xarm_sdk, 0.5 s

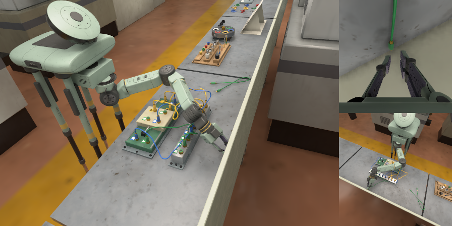R 957 -96 58, 74 -7 -67, 37 87 32, 24. Base. Camera 1083 -825 893, -39 67 -63, 90 43 -9
arm.set_servo_cartesian([956.6, -95.5, 58.2, 154.6, 42.0, 139.5])
arm.set_gripper_position(169)
base.move(0.0, 0.0, 0.0)

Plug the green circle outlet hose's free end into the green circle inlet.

arm.set_servo_cartesian([955.8, -94.8, 27.4, 154.5, 42.1, 134.4])
